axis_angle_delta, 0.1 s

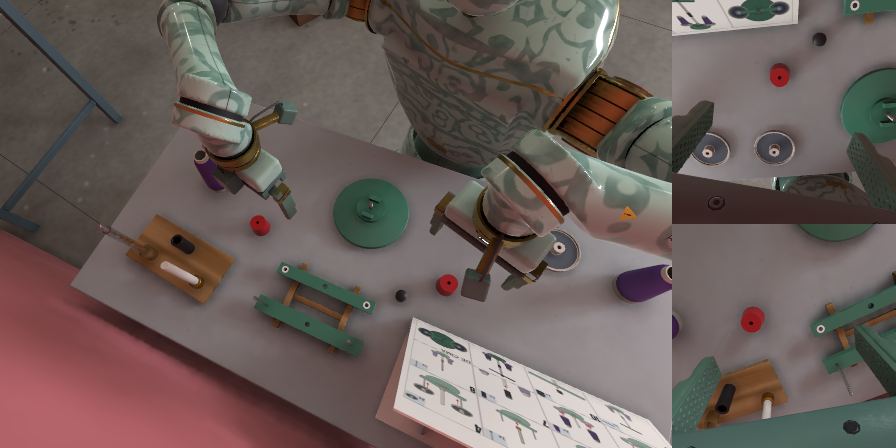R 577 -95 209, -1 2 -100, -8 100 2, 110. L 453 220 242, 0 0 -100, 0 -100 0, 110. Base. Camera 666 212 748, -22 -30 -93, -68 73 -8

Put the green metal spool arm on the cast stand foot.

right position: 0.0 -0.1 0.0; rotation: 0.98 0.17 0.04 0.1
left position: 0.0 0.0 0.0; rotation: 0.84 -0.47 0.28 0.1
base: 0.8 -4.6 4.2
